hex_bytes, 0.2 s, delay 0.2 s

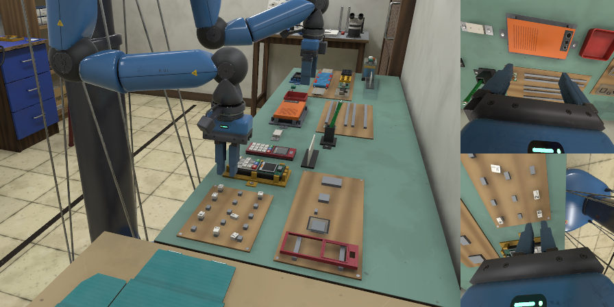R 0 390 761, 0 100 0, -95 0 30, 17. L 257 303 1243, 0 100 0, 36 0 93, 94. Base. Camera 440, 1 42 91, 100 -2 0

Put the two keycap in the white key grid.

8B4810830800800800D05800800800800800800000800800800
